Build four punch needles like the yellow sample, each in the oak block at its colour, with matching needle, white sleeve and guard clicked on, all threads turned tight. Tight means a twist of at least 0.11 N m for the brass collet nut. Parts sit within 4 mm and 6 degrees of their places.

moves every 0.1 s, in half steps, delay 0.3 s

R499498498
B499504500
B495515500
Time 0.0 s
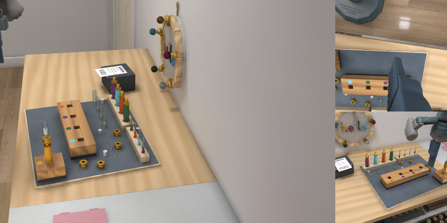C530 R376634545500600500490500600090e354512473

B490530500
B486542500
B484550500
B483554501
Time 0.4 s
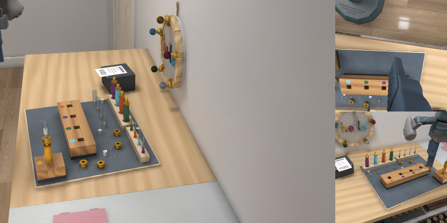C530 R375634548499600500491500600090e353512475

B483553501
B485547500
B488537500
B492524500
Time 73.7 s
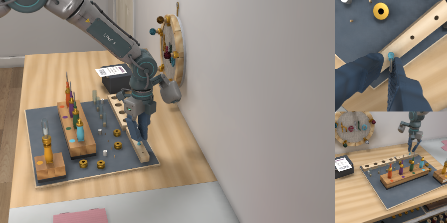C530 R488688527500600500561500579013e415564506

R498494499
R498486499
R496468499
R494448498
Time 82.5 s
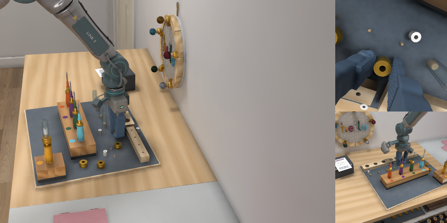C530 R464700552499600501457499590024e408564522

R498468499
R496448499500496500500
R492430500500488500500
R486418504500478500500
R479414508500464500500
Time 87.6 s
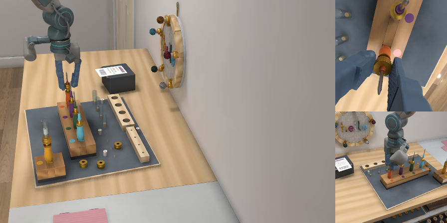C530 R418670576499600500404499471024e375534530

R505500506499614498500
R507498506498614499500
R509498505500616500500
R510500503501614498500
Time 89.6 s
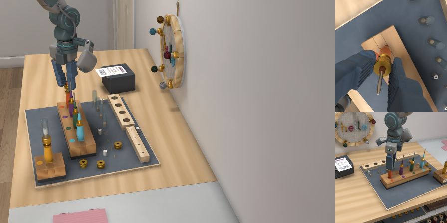C530 R423671575500600500588500452024e377536530

hold
hold
R499500498500500500510
R499500498500500500509
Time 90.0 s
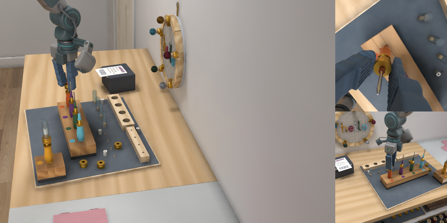C530 R423671575499600500587500451024e377536530

hold
hold
R499500498500498500500
R502496499501482498500
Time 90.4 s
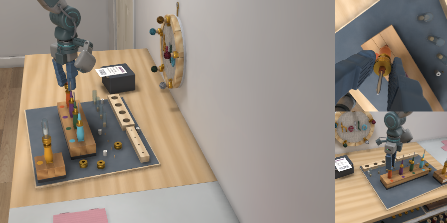C530 R423670575499600499587500451028e377536530

R506496500501460498500
R505498506500428500500
R501500511500402500500
R498500514500390500500
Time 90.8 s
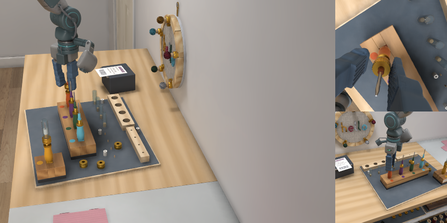C530 R424671575500600499593500464033e378536530

R495500511500388500500
R491500510502388501500
R489498509502386501500
R486498506500386500500
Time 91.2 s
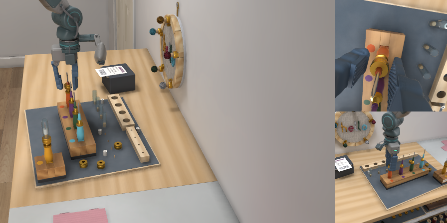C530 R424672578500600499592501540033e378538532

R484496506500388500500
R482496503502388501500
R484496499502386501500
R485498494500386500500
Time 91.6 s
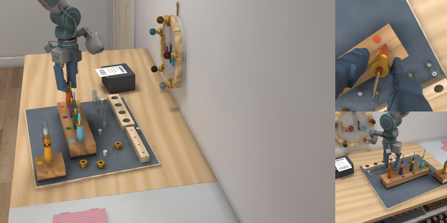C530 R422672580500600499531501595033e377538533

R486498492500388500500
R486496490500388500500
R487496488500386500500
R490498485500386500500
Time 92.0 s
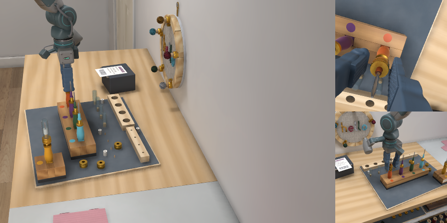C530 R419672580500600500449500586033e375536533

R492498483500388500500
R497498482499388502500
R499496483499388502500
R503496482500386500500
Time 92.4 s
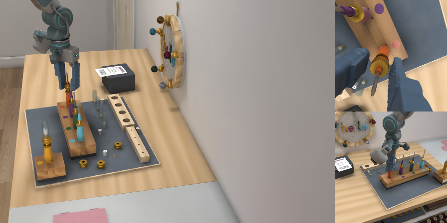C530 R417672577500600500402500518033e374535531

R504496485500386500500
R508498486500388500500
R512498489500388500500
R513498491498386499500
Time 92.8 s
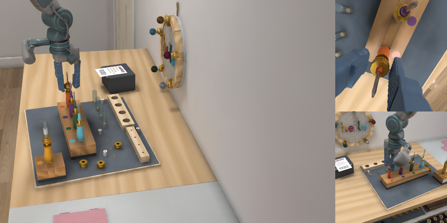C530 R418672574499600500421500438033e375534529

R512498495499386498500
R513498498501390498500
R512496501500398500500
R507496504500422500500
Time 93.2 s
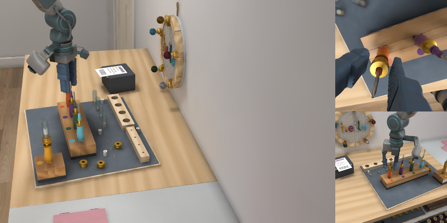C530 R420672573499600499484499401033e376534529

R501498504500450500500
R498498501501476498500
hold
hold
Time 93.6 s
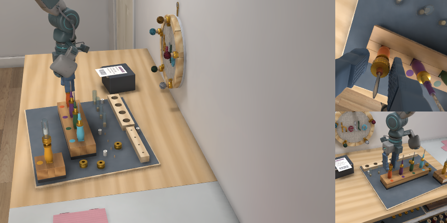C530 R422672574499600499551500414033e378536529

hold
R498496499500500500467
hold
R499498498
hold
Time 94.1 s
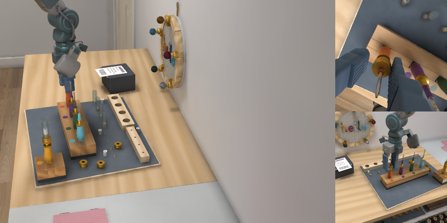C530 R422672574500600500554500416033e377535529

R499498498500504500500
R497498497500520500500
R495498496500540500500
R491498495500570500500
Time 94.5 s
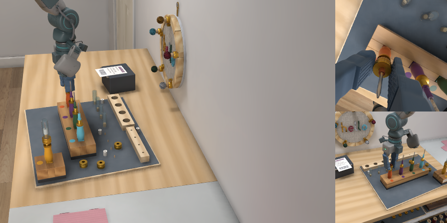C530 R422672574500600500554500416024e377536529

R488498497500596500500
R485498500500610500500
R485498502500612500500
R489498503502612501500
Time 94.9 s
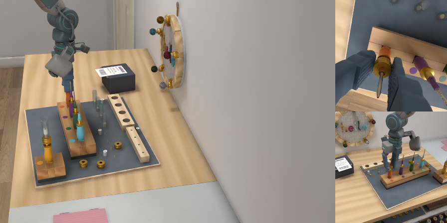C530 R421672574499600499517500401024e377535529

R490498505502614501500
R491498508502614501500
R493498508501614498500
R495498509501614498500
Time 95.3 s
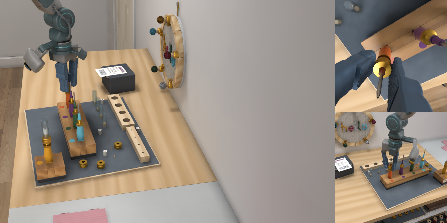C530 R419672574499600499438499422024e376535530

R497498510502612499500
R502498509502612499500
R504498509502614499500
R504498507501614498500
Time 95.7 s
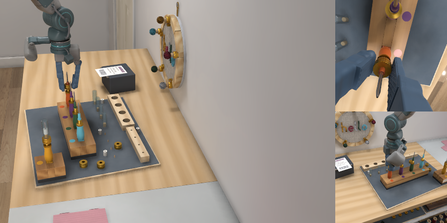C530 R418672576499600499401499485024e375535531

R507498506501612498500
R507498504500612500500
R510498501500614500500
R511498499501614498500
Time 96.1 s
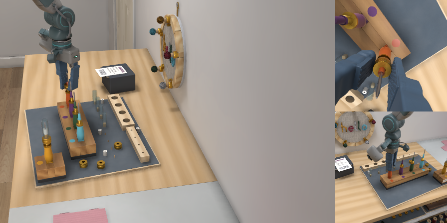C530 R418672579499600500423500564024e375536532

R509498496501614498500
R510498495501612498500
R509498492500612500500
R507498492498612499500
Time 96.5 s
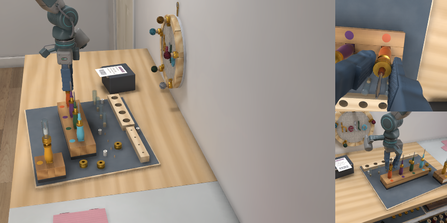C530 R421672580499600500508500600024e377537532

R505498489498614499500
R503498488500614500500
R502498486500612500500
R498498487500610500500
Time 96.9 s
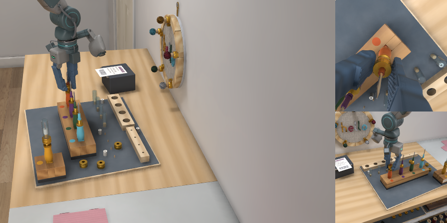C530 R423672578500600500580501560024e378537532

R497498489500602500500
R496498491500578500500
R496498493500552500500
R497498495500526500500
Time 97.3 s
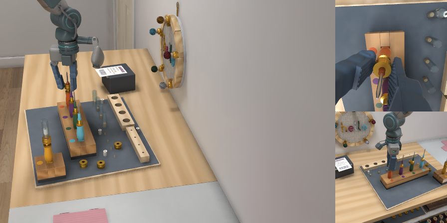C530 R424672576500600500598500481024e378536530

hold
hold
R499498498500500500510
R499498498500500500509
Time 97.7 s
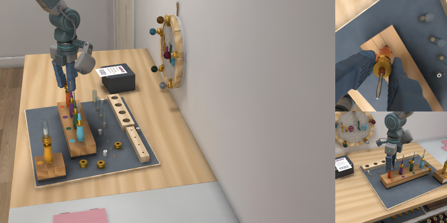C530 R423672575500600500587500450024e378536530

hold
hold
R498496499500496500500
R502498499500480500500
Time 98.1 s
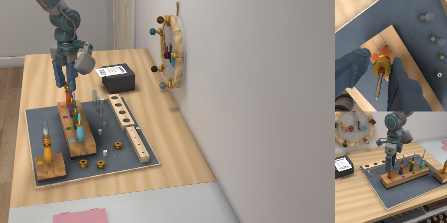C530 R423672575499600500587500450034e378536530

R506498500500460500500
R505498506500430500500
R501496511501402498500
R498496514501390498500
